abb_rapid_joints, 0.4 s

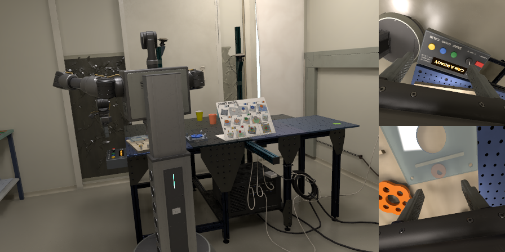R joints 84 -9 -119 35 -68 19 47, 639 -70 62, 0 0 -100, 100 4 0, 70. L joints 102 40 -117 128 -69 -4 85, 412 265 148, 0 0 -100, 100 0 0, 102. Torso joints 785. Base. Camera -1632 426 574, 92 -34 -20, -36 -93 -7
T_ROB_R: MoveAbsJ [84.0,-8.5,-119.2,35.2,-68.0,19.1,46.9], vmax, fine, tool0;
T_ROB_R: g_MoveTo 70.4;
T_ROB_L: MoveAbsJ [101.6,39.5,-116.9,127.7,-69.1,-4.5,85.2], vmax, fine, tool0;
T_ROB_L: g_MoveTo 101.5;
Set_torso [784.9];
Set_base [0.0,0.0,0.0];

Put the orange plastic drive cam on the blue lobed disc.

T_ROB_R: MoveAbsJ [80.3,-11.3,-123.3,28.4,-65.3,22.0,44.9], vmax, fine, tool0;
T_ROB_R: g_MoveTo 41.0;
Set_base [-0.2,0.0,0.0];
